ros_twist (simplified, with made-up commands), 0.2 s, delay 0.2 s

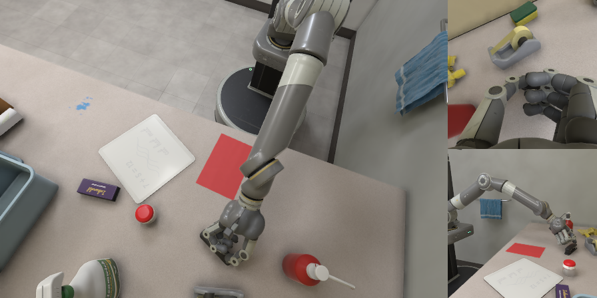R 925 169 57, 73 13 -67, -11 -95 -30, 0, tips 0 1 175, 30 14 132, 0 14 132, -30 14 132. Camera 928 98 739, -38 -12 -92, -45 89 7

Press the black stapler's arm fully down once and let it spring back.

twist: {linear: {x: -0.001, y: -0.010, z: 0.045}, angular: {x: 0.00, y: 0.00, z: 0.00}}
gripper: {position: 0.000}
thumb: {thumb_x: 0.000, thumb_y: 0.000, thumb_z: 0.000}
index: {index_x: 0.000, index_y: 0.000, index_z: 0.000}
middle: {middle_x: 0.000, middle_y: 0.000, middle_z: 0.000}
ring: {ring_x: 0.000, ring_y: 0.000, ring_z: 0.000}
